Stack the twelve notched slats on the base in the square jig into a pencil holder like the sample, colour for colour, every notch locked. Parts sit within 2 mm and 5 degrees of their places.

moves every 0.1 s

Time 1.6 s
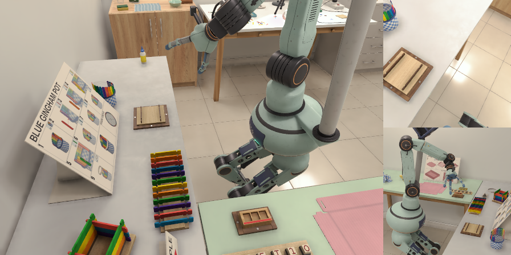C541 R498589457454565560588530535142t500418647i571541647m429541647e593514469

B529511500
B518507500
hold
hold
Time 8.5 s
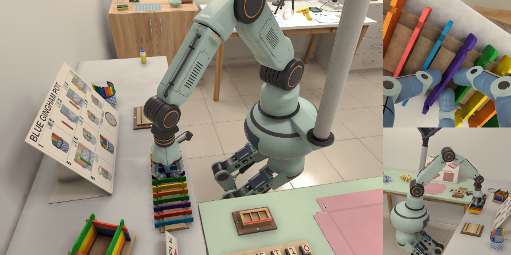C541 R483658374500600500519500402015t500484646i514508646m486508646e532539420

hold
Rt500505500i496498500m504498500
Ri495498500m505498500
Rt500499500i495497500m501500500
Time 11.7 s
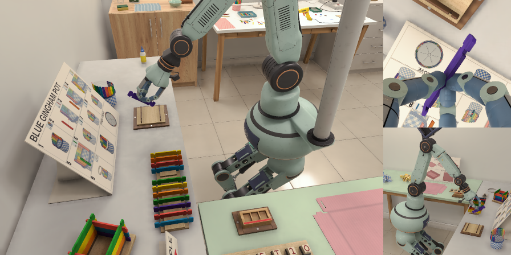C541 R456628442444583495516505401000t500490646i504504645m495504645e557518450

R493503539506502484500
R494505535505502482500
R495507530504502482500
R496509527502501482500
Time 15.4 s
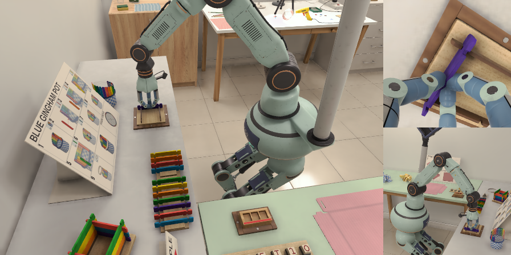C541 R455656467500600500518500402000t500490646i504504645m495504645e522539458

Rt500507496i491494494m509495494
Rt500499500i501500500m499500500
Rt500497500i502501500m497501500
Rt500496500i504502500m496502500
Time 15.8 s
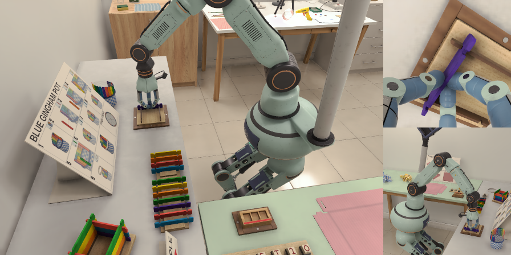C541 R455656467500600500518500402003t500488646i506505646m493505645e522539458

hold
hold
Ri504502500m498501500
R500498500i504502500m497501501
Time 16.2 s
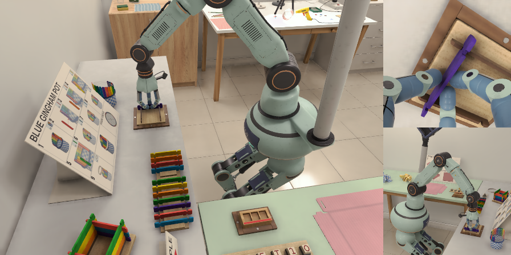C541 R455657467500600500518500402010t500485646i509507646m490507645e522539458

R500489500i504501500
R500479499500500501500
R499469497500500503500i502500501m498501501
R497464493501500507500
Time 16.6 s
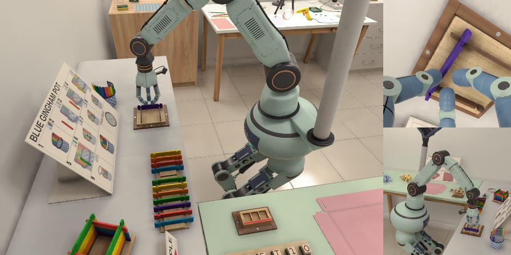C541 R455648466498600500518500402014t500485646i513508646m487508646e526535457

R495465486501500512500t500499501
R494470480501499516500
R498476475500499518500
R502482472499500518500
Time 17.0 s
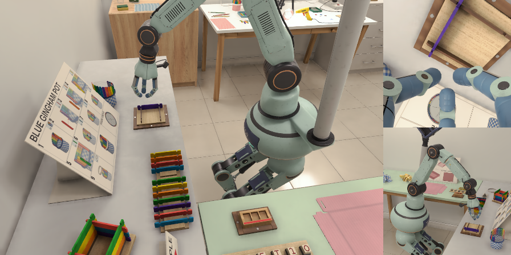C541 R453635458476597501518506402016t500484647i514508647m486508647e540526453

R505486469498500518500
R505488466497499518500
R506490463495498518500
R507492459493498517500
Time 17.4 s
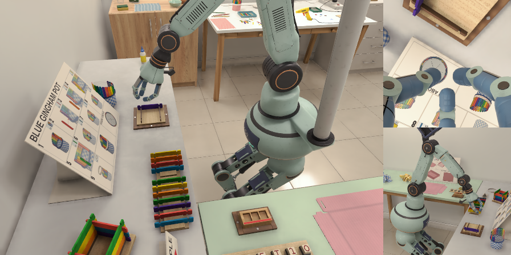C541 R454629443450587497517506402016t500484647i514508647m486508647e552520450

R509495456491498514500
R510497452490498511500
R512498449490497506500
R514499448490497502500
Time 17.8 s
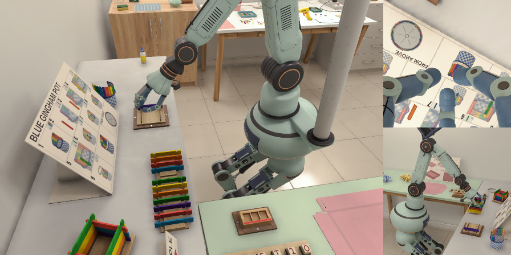C541 R458627423437576484520496402016t500484647i514508647m486508647e557518449

R515500448490496499500
R518500446490496497500
R520500446491496496500
R521500447491496495500
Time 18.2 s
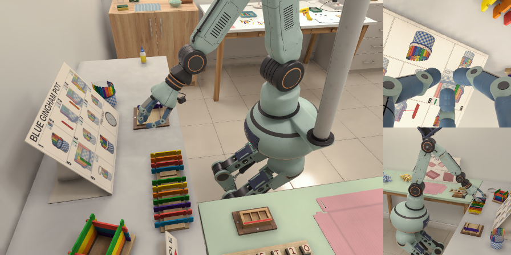C541 R465627402440575471524482404016t500484647i514508647m486508647e558519447

R522500447493496492500
R523500448495496490500
R523502450499496487500
R522503451502497485500
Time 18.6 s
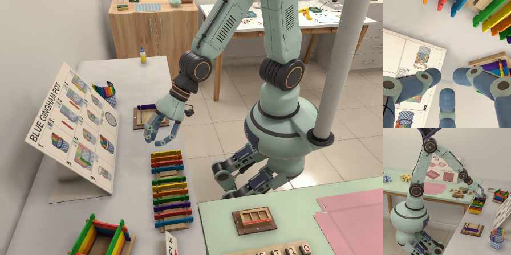C541 R475628380453580463526472407016t500484647i514508647m486508647e556520443

R519505454505498484500
R517507457508498484500
R514509461510498484500
R512511465511499485500
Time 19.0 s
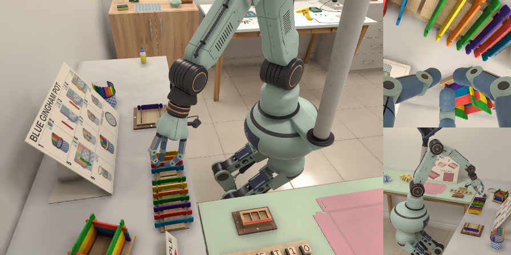C541 R483631362474592472522477405016t500484647i514508647m486508647e549524432

R510513466512499486500
R509516468513499488500
R508519472512500489500
R506522477511501490500
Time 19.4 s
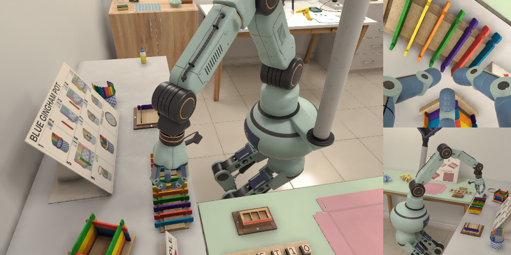C541 R488638349492599491519492402016t500484647i514508647m486508647e540536416

R503525485509500493500
R502528491506500496500
R501526497
R500520500500500499500
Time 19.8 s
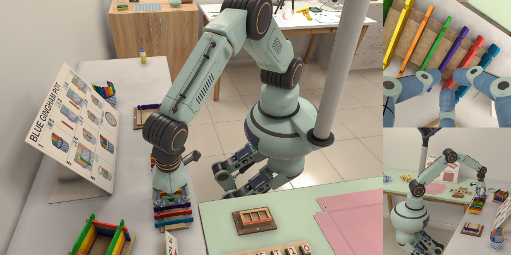C541 R489649344500600500518500402016t500484647i514508647m486508647e535546407

R500511501
R500504500
hold
hold
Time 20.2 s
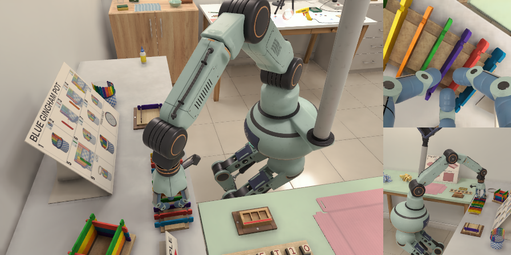C541 R489652345500600500518500402016t500484647i514508647m486508647e534547406

R500505500
R500509500
R500511500
R500510500
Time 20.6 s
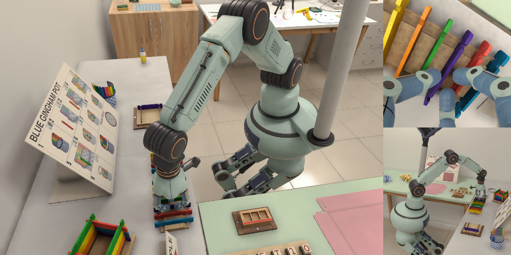C541 R489655345500600500518500402016t500484647i514508647m486508647e533548405

R500509500
R500506500
R500503500
hold
